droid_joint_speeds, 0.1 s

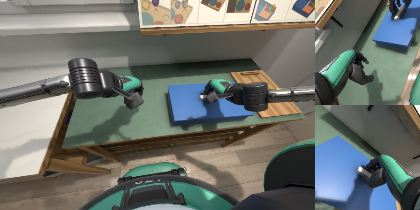R joints -10 112 -14 141 16 -45 101, 413 -291 95, 16 -3 -99, 99 -5 16, 20, tips 14 29 124, 21 63 126, 4 64 126, -13 65 122, -27 60 109. L joints 78 49 -79 135 49 -72 52, 393 31 146, 0 1 -100, -82 57 1, 25, tips 15 -19 124, 15 -75 126, 6 -44 74, -10 -40 66, -21 -39 59. Torso joints 228. Base. Head -8 49. Camera 137 -11 504, 53 -9 -84, -14 -99 2

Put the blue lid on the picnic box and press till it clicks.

[0.00, 0.00, 0.00, 0.00, 0.00, 0.00, 0.00, 0.62, 0.005, -0.020, 0.000, 0.000, 0.018, 0.000, 0.000, 0.024, 0.000, 0.000, 0.024, 0.000, -0.005, 0.044, 0.000, 0.00, 0.00, 0.00, 0.00, 0.00, 0.00, 0.00, 0.74, 0.000, 0.000, 0.000, 0.000, 0.000, 0.000, 0.000, 0.000, 0.000, 0.000, 0.000, 0.000, 0.000, 0.000, 0.000, 0.000, 0.000, 0.000, 0.00, 0.00, 0.00]
